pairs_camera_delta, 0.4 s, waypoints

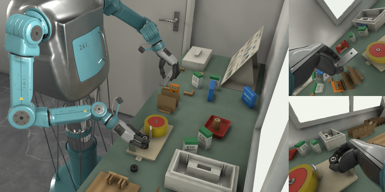R -1 180 1138, 71 38 59, 36 52 -77, 25, tips 16 24 124, 24 65 126, 6 64 125. L 110 -89 1284, -1 83 56, -91 -25 34, 21, tips 15 -29 124, 21 -65 126, 4 -66 125. Base. Camera 846, 2 -83 -56

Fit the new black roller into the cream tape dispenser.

R: position x=+0 y=+8 z=+5 grip=-15 thumb thumb_x=+1 thumb_y=+20 thumb_z=-6 index index_x=-2 index_y=-10 index_z=-3 middle middle_x=-1 middle_y=-9 middle_z=-3 | L: position x=+0 y=+0 z=+0 grip=-15 thumb thumb_x=+1 thumb_y=-12 thumb_z=-3 index index_x=+0 index_y=+8 index_z=-2 middle middle_x=+0 middle_y=+4 middle_z=-1
